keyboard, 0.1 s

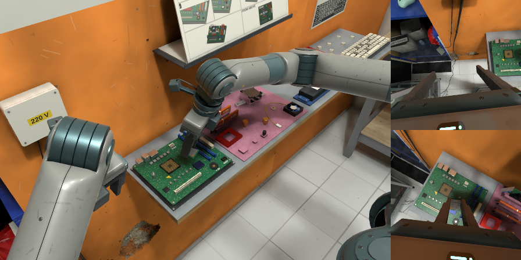R -34 613 615, -27 95 13, 44 0 90, 30. L -227 522 353, -28 93 25, 67 0 74, 128. Base. Camera 1533, -2 66 75, 100 2 0

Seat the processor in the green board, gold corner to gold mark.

R> a13 f2 s4 e4 x8
